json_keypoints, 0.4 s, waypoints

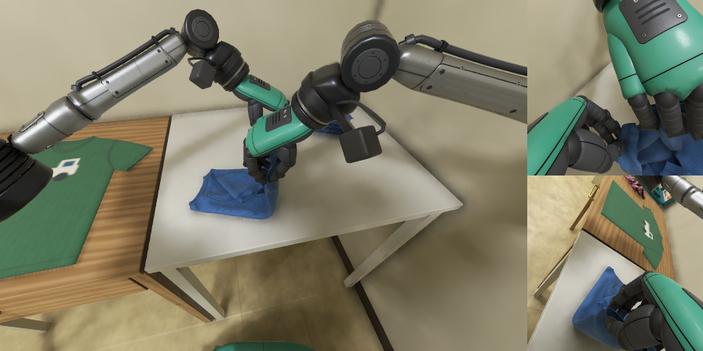R 430 -14 138, 12 -7 -99, 7 100 -6, 1, tips 17 43 122, 21 59 125, 4 58 125, -13 54 122, -28 56 110. L 535 -16 138, -5 -7 -100, -2 100 -6, 0, tips 16 -44 122, 21 -60 126, 4 -57 125, -13 -52 121, -27 -54 109. Base. Head 0 34. Camera 185 0 407, 68 0 -74, 0 -100 0
{"right": {"points": [415.2, -5.8, 257.1, 429.1, -24.6, 138.9, 430.6, -4.1, 137.6], "thumb": [17.1, 43.1, 121.7], "index": [21.2, 59.1, 125.2], "middle": [3.8, 58.2, 124.8], "ring": [-12.7, 54.5, 121.7], "little": [-28.0, 56.5, 109.5]}, "left": {"points": [541.3, -7.8, 257.2, 535.1, -5.7, 136.9, 535.6, -25.7, 138.2], "thumb": [16.3, -44.5, 122.0], "index": [21.4, -59.7, 125.8], "middle": [3.9, -56.6, 125.1], "ring": [-12.6, -52.1, 121.5], "little": [-27.3, -54.2, 108.9]}, "base": [0.0, 0.0, 0.000], "head": [-0.001, 0.601]}

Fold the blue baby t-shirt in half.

{"right": {"points": [418.6, 42.0, 254.2, 432.2, 17.0, 137.2, 433.6, 36.8, 134.8], "thumb": [17.9, 57.9, 115.8], "index": [20.3, 47.1, 121.2], "middle": [3.9, 52.4, 122.7], "ring": [-12.7, 53.7, 121.7], "little": [-27.9, 56.2, 109.5]}, "left": {"points": [545.6, 41.4, 255.1, 538.5, 36.3, 135.0, 539.0, 16.5, 137.4], "thumb": [17.3, -59.4, 115.0], "index": [20.3, -45.6, 120.7], "middle": [4.1, -51.8, 122.5], "ring": [-12.6, -52.0, 121.5], "little": [-27.2, -54.2, 108.9]}}
